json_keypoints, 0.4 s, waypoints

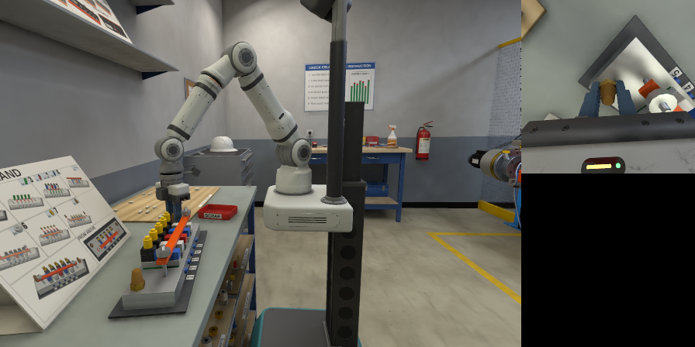R 434 318 56, 0 0 -100, -84 54 0, 23. Base. Camera 89 1102 347, 9 -98 -18, -100 -9 -2
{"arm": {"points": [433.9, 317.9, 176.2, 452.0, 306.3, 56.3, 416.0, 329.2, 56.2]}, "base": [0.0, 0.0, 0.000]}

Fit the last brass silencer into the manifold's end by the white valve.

{"arm": {"points": [434.4, 318.7, 175.3, 457.2, 304.3, 55.3, 411.8, 332.9, 55.3]}, "base": [-0.1, 0.0, 0.000]}
